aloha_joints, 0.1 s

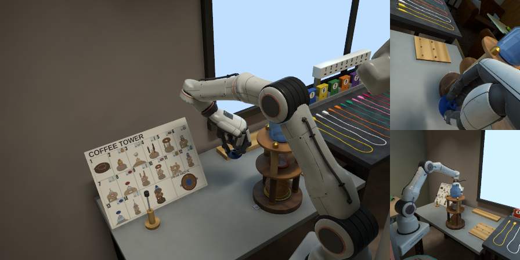R joints 12 32 79 -66 119 99, 565 -219 175, 0 -1 -100, -84 -54 0, 19, tips 21 46 177, 34 86 178, 9 86 177, -15 61 80, -31 60 72. Torso joints 396. Base. Camera -84 663 935, 59 -62 -52, -75 -66 -7
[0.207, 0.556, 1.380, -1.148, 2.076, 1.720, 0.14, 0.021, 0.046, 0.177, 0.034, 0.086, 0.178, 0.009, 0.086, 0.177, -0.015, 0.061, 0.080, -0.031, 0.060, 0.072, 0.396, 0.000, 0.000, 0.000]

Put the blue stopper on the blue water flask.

[0.208, 0.514, 1.315, -1.258, 2.217, 1.551, 0.03, 0.022, 0.060, 0.173, 0.033, 0.082, 0.176, 0.009, 0.081, 0.176, -0.015, 0.062, 0.079, -0.031, 0.059, 0.072, 0.396, 0.000, 0.000, 0.000]
